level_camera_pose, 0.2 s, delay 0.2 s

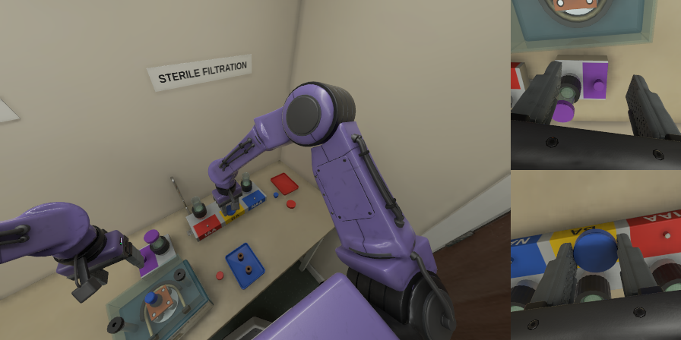R -100 575 384, -1 100 0, -81 -1 -59, 43. L -327 463 136, 0 100 0, -89 0 -45, 68. Base. Camera 694, 0 69 73, 100 0 0
R475644346499600500419499441043 L418616284500600500411500455068 B500500500

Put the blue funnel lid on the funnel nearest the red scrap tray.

R484628372500600500419500441038
